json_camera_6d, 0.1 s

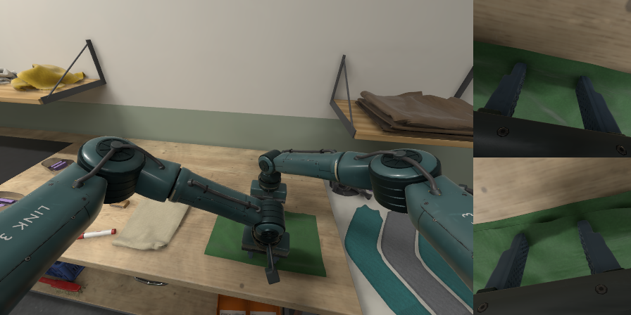R 101 191 668, 0 86 52, 98 10 -15, 55. L 73 277 541, 3 73 69, -98 -12 16, 55. Base. Head 0 34. Camera 1203, 0 -83 -56
{"right": {"position": [0.101, 0.191, 0.668], "rotation": [0.182, -0.508, 0.842, 0.983, 0.096, -0.154], "gripper": 0.055}, "left": {"position": [0.073, 0.277, 0.541], "rotation": [-0.200, 0.678, -0.707, -0.979, -0.118, 0.163], "gripper": 0.055}, "base": [0.000, 0.000, 0.000], "head": [0.000, 0.599]}

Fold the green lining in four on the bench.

{"right": {"position": [0.101, 0.194, 0.669], "rotation": [0.182, -0.505, 0.844, 0.983, 0.093, -0.156], "gripper": 0.047}, "left": {"position": [0.073, 0.279, 0.543], "rotation": [-0.201, 0.674, -0.711, -0.979, -0.124, 0.160], "gripper": 0.047}, "base": [0.000, 0.000, 0.000], "head": [0.000, 0.600]}
